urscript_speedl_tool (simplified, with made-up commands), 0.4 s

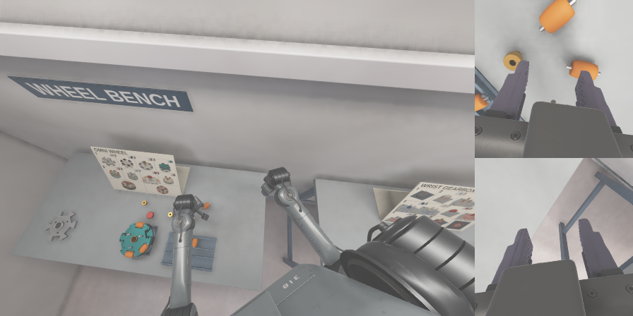R 162 808 194, 0 100 0, 81 0 58, 56. L -216 878 102, -1 100 0, 68 1 73, 57. Base. Camera 1809, 0 91 42, 100 0 0

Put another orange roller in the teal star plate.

right: speedl(in_tool([0.000, 0.000, 0.000, 0.00, 0.00, 0.00]), a=5)
right: rq_move(102)
left: speedl(in_tool([-0.017, 0.099, 0.031, 0.01, -0.01, 0.06]), a=5)
left: rq_move(101)
set_base([0.000, 0.000, 0.000])
